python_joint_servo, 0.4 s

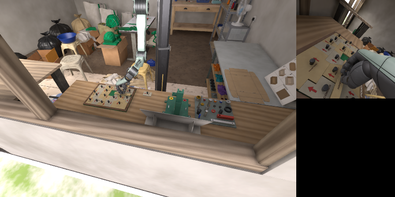R joints -77 10 92 -38 -102 87, 309 422 46, 1 2 -100, 95 -32 0, 5, tips 20 43 148, 31 69 150, 8 65 149, -14 51 70. Torso joints 738. Base. Camera 117 1382 886, -4 -71 -70, -100 7 -2
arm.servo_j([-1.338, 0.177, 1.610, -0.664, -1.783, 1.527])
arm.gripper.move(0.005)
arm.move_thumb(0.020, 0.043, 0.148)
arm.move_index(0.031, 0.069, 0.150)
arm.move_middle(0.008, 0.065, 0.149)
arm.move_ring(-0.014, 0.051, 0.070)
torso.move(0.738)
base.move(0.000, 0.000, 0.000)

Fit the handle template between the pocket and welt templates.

arm.servo_j([-1.350, 0.082, 1.691, -0.663, -1.668, 1.637])
arm.gripper.move(0.000)
arm.move_thumb(0.021, 0.050, 0.147)
arm.move_index(0.030, 0.063, 0.149)
arm.move_middle(0.008, 0.064, 0.148)
base.move(0.000, 0.000, -0.001)
